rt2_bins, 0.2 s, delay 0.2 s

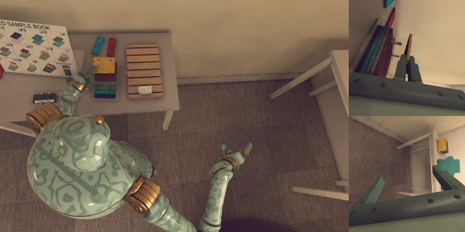R 478 -488 204, 82 -21 -53, 46 -30 84, 110. L 400 398 85, 100 6 0, 0 1 100, 6. Base. Camera 166 -213 1102, 27 8 -96, 59 -80 10

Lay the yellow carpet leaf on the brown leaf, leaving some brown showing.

0 128 128 128 128 128 128 0 128 128 128 128 128 128 254 128 128 128
